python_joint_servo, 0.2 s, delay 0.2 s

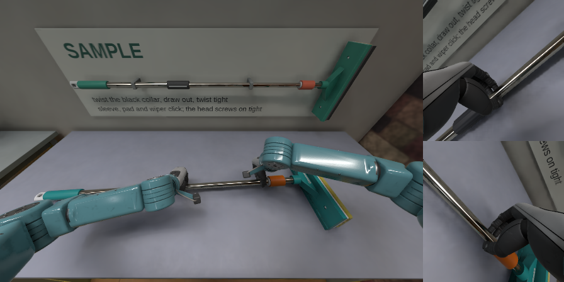R joints 78 42 -84 114 47 -90 64, 476 -191 58, -22 -22 -95, 97 4 -23, 21, tips 15 29 124, 21 65 125, 4 66 125. L joints 55 36 -73 125 14 -91 80, 457 106 41, 8 -4 -100, -100 -5 -8, 14, tips 16 -35 122, 22 -64 124, 4 -65 124. Torso joints 270. Base. Head 0 41. Camera 167 0 533, 75 0 -66, 0 -100 0
right.servo_j([1.361, 0.736, -1.463, 1.994, 0.816, -1.566, 1.117])
right.gripper.move(0.021)
right.move_thumb(0.015, 0.029, 0.124)
right.move_index(0.021, 0.065, 0.125)
right.move_middle(0.004, 0.066, 0.125)
left.servo_j([0.961, 0.624, -1.283, 2.185, 0.240, -1.591, 1.401])
left.gripper.move(0.014)
left.move_thumb(0.016, -0.035, 0.122)
left.move_index(0.022, -0.064, 0.124)
left.move_middle(0.004, -0.065, 0.124)
torso.move(0.270)
base.move(0.000, 0.000, 0.000)
head.move(0.001, 0.720)

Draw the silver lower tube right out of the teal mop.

right.servo_j([1.360, 0.748, -1.461, 1.997, 0.818, -1.562, 1.111])
right.gripper.move(0.001)
right.move_thumb(0.018, 0.051, 0.116)
right.move_index(0.021, 0.049, 0.120)
right.move_middle(0.004, 0.056, 0.122)
left.servo_j([0.963, 0.623, -1.282, 2.187, 0.242, -1.594, 1.400])
left.gripper.move(0.000)
left.move_thumb(0.017, -0.047, 0.119)
left.move_index(0.020, -0.052, 0.121)
left.move_middle(0.004, -0.062, 0.123)
